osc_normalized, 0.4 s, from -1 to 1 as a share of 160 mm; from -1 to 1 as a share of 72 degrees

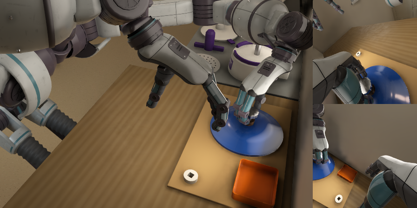R 657 -238 268, 0 0 -100, 100 0 0, 119, tips 21 -14 152, 30 130 154, 6 130 155. L 782 35 86, 1 0 -100, 43 90 0, 56, tips 21 -20 153, 30 -96 154, 6 -96 155. Base. Camera 785 -699 676, -29 71 -64, 93 38 -1

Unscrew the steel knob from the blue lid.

[0.000, 0.000, 0.000, 0.000, 0.000, 0.000, -1.00, 0.000, 0.000, 0.000, 0.000, 0.000, 0.000, 0.000, 0.000, 0.000, -0.016, 0.004, 0.002, 0.000, 0.000, 0.000, 0.26, 0.001, -0.041, 0.000, 0.000, 0.041, 0.000, 0.000, 0.047, 0.000, 0.000, 0.000, 0.000]
